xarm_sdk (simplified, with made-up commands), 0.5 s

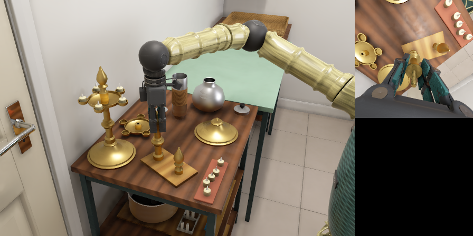R 755 19 155, -1 -1 -100, -46 89 0, 30. Camera 412 822 727, 27 -80 -53, -95 -33 0
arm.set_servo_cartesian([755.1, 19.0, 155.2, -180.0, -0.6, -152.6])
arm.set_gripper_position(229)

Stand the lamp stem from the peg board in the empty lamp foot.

arm.set_servo_cartesian([726.5, -21.8, 205.4, -179.8, -0.4, -149.4])
arm.set_gripper_position(149)
